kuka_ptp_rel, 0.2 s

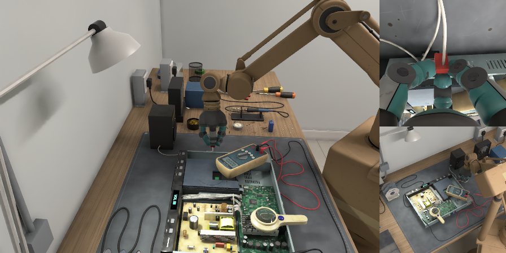R joints -36 52 134 16 97 -158, 482 407 854, -26 15 -95, -94 -28 21, 8, tips 0 -20 119, 15 9 122, -6 3 115. Torso joints 78. Camera -170 1083 1471, 65 -56 -51, -65 -76 0

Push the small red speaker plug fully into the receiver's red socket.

PTP_REL {A1 1.94, A2 -0.29, A3 2.92, A4 0.67, A5 0.10, A6 -0.50}
GRIP(0.0)
SET_thumb({thumb_x 0.0, thumb_y -1.3, thumb_z 0.6})
SET_index({index_x 0.9, index_y 1.0, index_z -0.1})
SET_middle({middle_x -1.3, middle_y 0.8, middle_z 1.1})
